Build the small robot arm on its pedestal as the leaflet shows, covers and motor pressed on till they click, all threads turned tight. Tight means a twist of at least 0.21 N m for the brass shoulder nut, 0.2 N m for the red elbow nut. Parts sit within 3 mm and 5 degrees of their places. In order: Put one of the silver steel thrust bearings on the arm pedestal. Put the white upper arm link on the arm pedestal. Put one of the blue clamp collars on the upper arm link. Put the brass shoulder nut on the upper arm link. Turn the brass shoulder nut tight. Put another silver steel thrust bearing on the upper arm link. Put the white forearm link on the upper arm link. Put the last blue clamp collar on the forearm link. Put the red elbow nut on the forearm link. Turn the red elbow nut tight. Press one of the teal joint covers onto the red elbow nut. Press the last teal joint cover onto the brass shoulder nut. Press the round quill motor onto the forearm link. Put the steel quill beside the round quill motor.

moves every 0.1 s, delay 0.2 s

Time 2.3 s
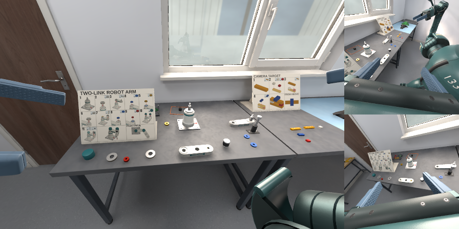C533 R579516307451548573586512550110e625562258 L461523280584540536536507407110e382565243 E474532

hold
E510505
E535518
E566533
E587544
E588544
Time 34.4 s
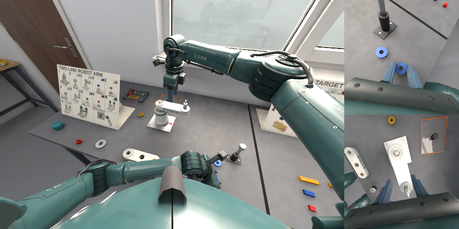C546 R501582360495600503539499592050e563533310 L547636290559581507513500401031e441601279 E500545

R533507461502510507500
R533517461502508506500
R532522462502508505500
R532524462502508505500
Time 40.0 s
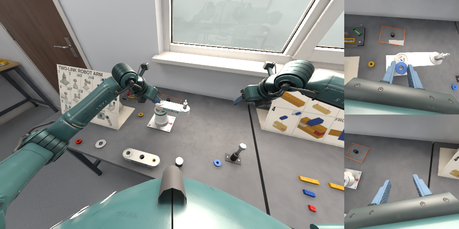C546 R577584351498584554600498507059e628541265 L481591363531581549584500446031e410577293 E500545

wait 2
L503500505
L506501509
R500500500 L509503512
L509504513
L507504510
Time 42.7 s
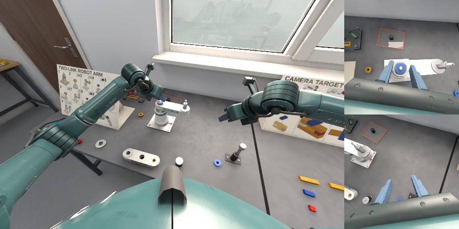C546 R554592333487586550595497530050e627544268 L485592369531581549585500447047e416575296 E500545

R488545471499488500500 L477488509499490500500e497495500
R498544469498488500500 L470522513499490500500
R507542469498489500500 L469543513499492500500
R512535471499490500500 L473546512500494500500
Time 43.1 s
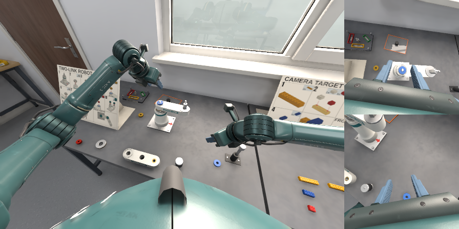C546 R544611322479587546589497546050e625551270 L479578372525581552590500457050e416569300 E500545

R513526477499492500500 L475548510500494500500
R509517486499495500500 L476548510501495500500
R505509494 L476549510500495500500
R502503498 L476548510500495500500
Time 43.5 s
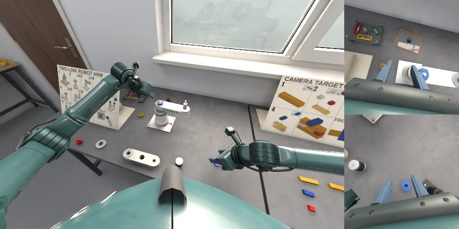C546 R548627310473588540581498559050e629554260 L467598377519582554594499467050e411577293 E500545

L477544510500495501500
L480540508500495500500
L485530506
L490519504500498500500
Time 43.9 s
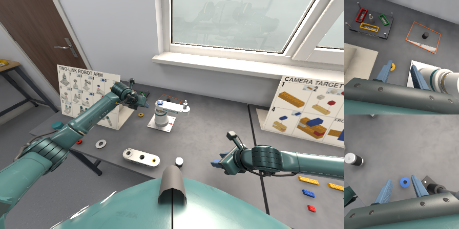C546 R549629308473588539580498560050e629554258 L456618381515582555597500474050e409583288 E500545

L495509502
hold
L500500500
hold
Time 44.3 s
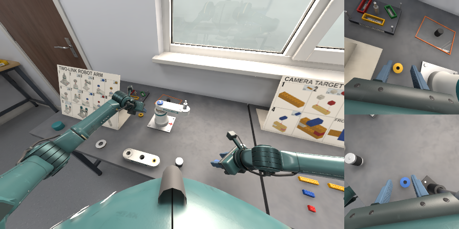C546 R549629308473588539580498560050e629554258 L452628383513582555597499478050e410585286 E500545

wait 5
L497509502
L495519503
L497521502
L499517500501500500500
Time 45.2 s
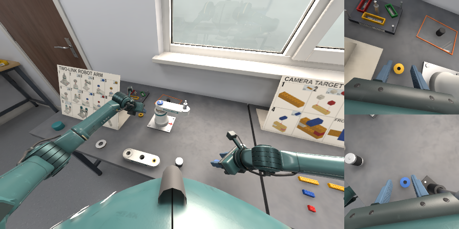C546 R549629308473588539580498560050e629554259 L451631384513582555597500478050e410585286 E500545

L500511499
L500505500
hold
hold
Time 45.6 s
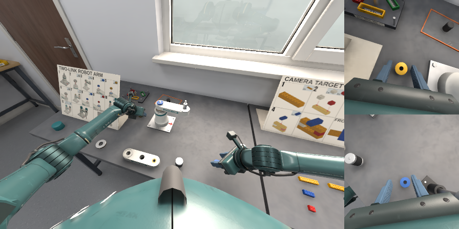C546 R549629308473588539580498560050e629554259 L450637384513582556597500478050e411587285 E500545

L500500500500500500471
hold
hold
hold
hold
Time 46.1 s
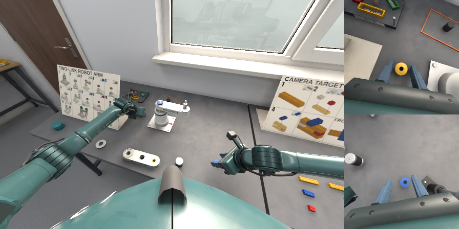C546 R549629308473588539580498560050e629554258 L450637384513582556597500478040e412587285 E500545

hold
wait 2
L500494500
L501487499
L502475499500501500500
